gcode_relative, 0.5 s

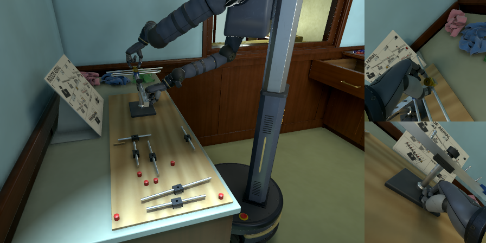R 474 166 791, 26 25 -93, 71 60 36, 0, tips 34 67 99, 20 42 63, 5 40 64, -10 37 58, -22 37 54. L 628 42 954, 0 -1 -100, -82 -57 0, 15, tips 15 -25 124, 16 -68 125, 7 -43 74, -10 -40 66, -22 -39 59. Base. Camera -166 1140 1298, 37 -80 -46, -91 -42 -1

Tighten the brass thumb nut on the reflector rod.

T2 G91 G1 X-1.2 Y-0.1 Z0.1 A0.1 B-0.2 C11.5 S9.0
T2 M100 (thumb) 0.1 -1.7 0.0
T2 M100 (index) -0.5 2.3 -0.2
